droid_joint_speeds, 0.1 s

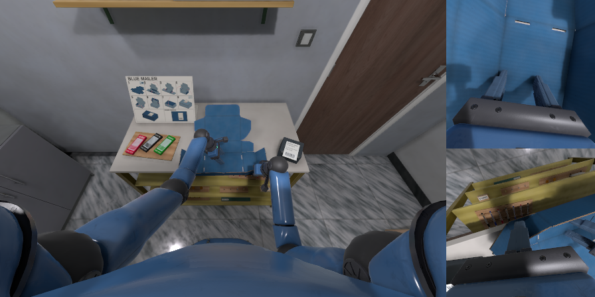R joints 1 -3 108 12 -87 2, 483 -174 854, 31 21 -93, -1 98 21, 0. L joints -12 31 53 25 -80 99, 601 9 820, 1 -43 -90, -100 0 0, 56. Torso joints 713. Base. Head 0 55. Camera 100 0 1628, 57 0 -82, 0 -100 0

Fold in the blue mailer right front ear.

[-0.23, 0.27, -0.22, -0.07, -0.01, 0.22, 1.00, 0.00, 0.00, 0.01, 0.00, 0.00, 0.00, 0.40, 0.000, 0.000, 0.000, 0.00, 0.00, 0.00]
